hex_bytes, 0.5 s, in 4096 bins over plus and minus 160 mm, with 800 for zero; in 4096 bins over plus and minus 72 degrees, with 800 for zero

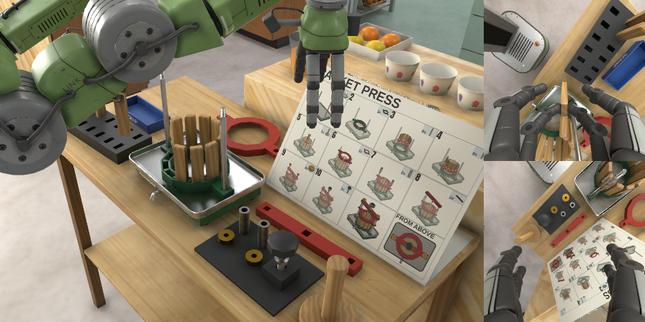R 123 383 721, 0 100 0, -4 0 100, 126, tips 18 -74 147, 18 74 147, -18 74 147, -18 -74 147. L -289 526 998, -1 100 0, 19 0 98, 53, tips 18 34 147, 18 -34 147, -18 -11 148, -18 11 148. Base. Camera 728, 0 58 81, 100 -1 0

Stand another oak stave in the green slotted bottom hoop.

7FD7FD80280080080000080080080080080080080080080080080080030455A7F77FC7FFB04942800800800800800800800800800800800800800800800
